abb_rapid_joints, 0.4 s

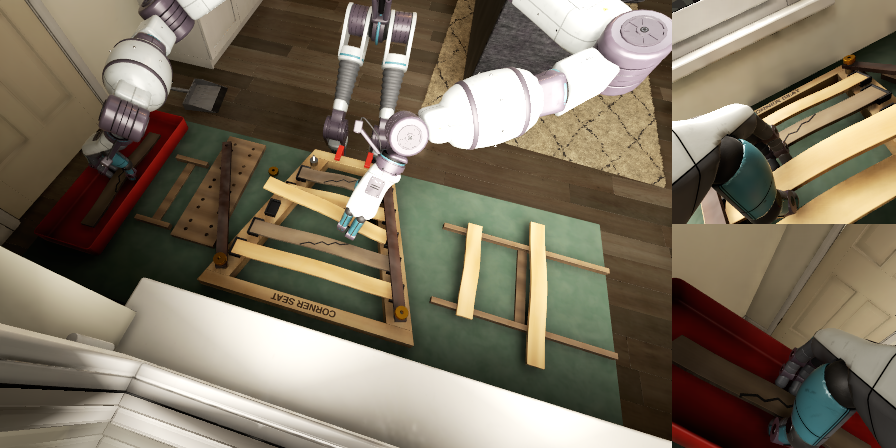R joints 69 56 -37 90 25 -108 105, 721 -605 26, 0 -5 -100, -7 -100 5, 40, tips 21 29 153, 34 89 155, 9 89 154. L joints 120 45 -105 112 47 -52 80, 743 62 73, -2 -18 -98, -99 15 -1, 32, tips 21 -33 153, 33 -85 154, 10 -86 154. Torso joints 369. Base. Camera 1154 88 789, -47 -7 -88, -21 98 3
T_ROB_R: MoveAbsJ [68.7,55.8,-36.5,89.9,24.9,-108.3,105.4], vmax, fine, tool0;
T_ROB_R: g_MoveTo 40.2;
T_ROB_R: Set_thumb [21.1,28.5,153.1];
T_ROB_R: Set_index [34.1,88.9,154.6];
T_ROB_R: Set_middle [9.1,89.3,154.2];
T_ROB_L: MoveAbsJ [119.6,44.6,-105.5,111.9,46.8,-51.6,79.8], vmax, fine, tool0;
T_ROB_L: g_MoveTo 32.1;
T_ROB_L: Set_thumb [20.8,-32.8,153.1];
T_ROB_L: Set_index [33.3,-85.0,154.1];
T_ROB_L: Set_middle [9.7,-85.5,154.3];
Set_torso [369.2];
Set_base [0.0,0.0,0.0];

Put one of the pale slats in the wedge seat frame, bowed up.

T_ROB_R: MoveAbsJ [68.7,55.8,-36.6,89.8,24.8,-108.3,105.4], vmax, fine, tool0;
T_ROB_R: g_MoveTo 45.2;
T_ROB_R: Set_thumb [21.2,24.7,153.2];
T_ROB_R: Set_index [34.1,90.0,154.6];
T_ROB_R: Set_middle [9.2,89.6,154.3];
T_ROB_L: MoveAbsJ [119.2,42.9,-105.5,111.7,44.3,-56.5,83.1], vmax, fine, tool0;
T_ROB_L: g_MoveTo 17.5;
T_ROB_L: Set_thumb [24.0,-58.0,145.3];
T_ROB_L: Set_index [31.9,-72.4,150.5];
T_ROB_L: Set_middle [8.2,-71.9,149.5];
Set_base [-0.1,-0.1,0.0];
